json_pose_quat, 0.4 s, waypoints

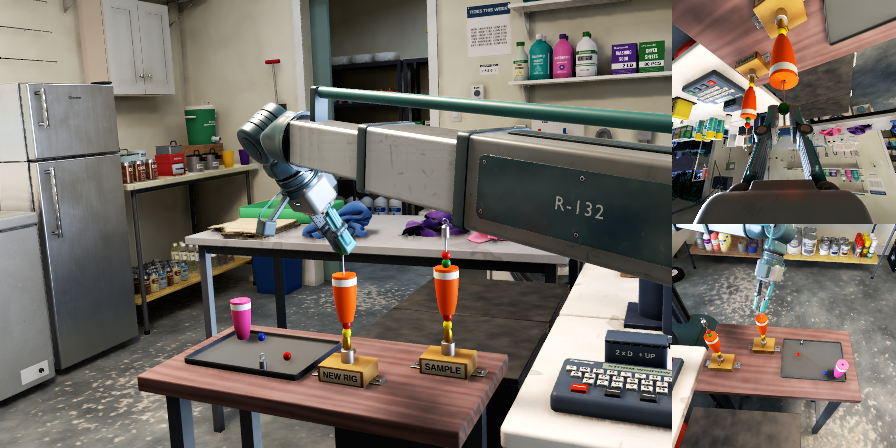R 652 -448 1019, -24 -52 -82, 91 -42 0, 13. Camera 169 520 1229, 45 -88 -16, -89 -45 -5
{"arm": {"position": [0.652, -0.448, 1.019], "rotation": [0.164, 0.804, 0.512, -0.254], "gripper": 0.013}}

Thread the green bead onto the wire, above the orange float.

{"arm": {"position": [0.652, -0.449, 0.984], "rotation": [0.164, 0.804, 0.512, -0.253], "gripper": 0.026}}
